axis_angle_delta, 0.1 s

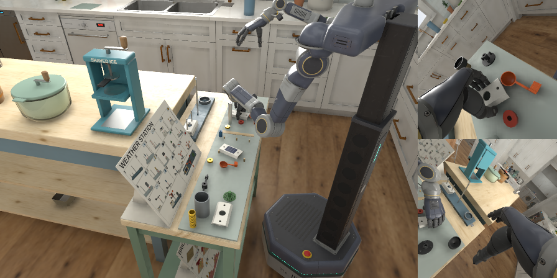R 584 -116 1118, 10 14 -98, 57 80 17, 96, tips 15 -12 123, 21 106 124, 4 106 125, -13 107 122, -28 104 102. L 479 69 822, 3 0 -100, -30 95 -1, 56, tips 15 -10 124, 21 -81 125, 4 -80 125, -13 -79 121, -28 -81 110. Base. Camera -356 1167 1705, 56 -57 -61, -73 -69 -2

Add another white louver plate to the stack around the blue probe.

right position: 0.0 0.0 0.0
left position: -0.1 0.0 -0.2; rotation: -0.58 0.52 -0.63 0.1; gripper: 4.0; thumb: 0.1 -1.6 -0.2; index: 0.0 0.5 -0.1; middle: 0.0 0.1 -0.1; ring: 0.0 0.1 0.0; little: 0.0 0.1 -0.1
base: 0.0 0.0 0.0
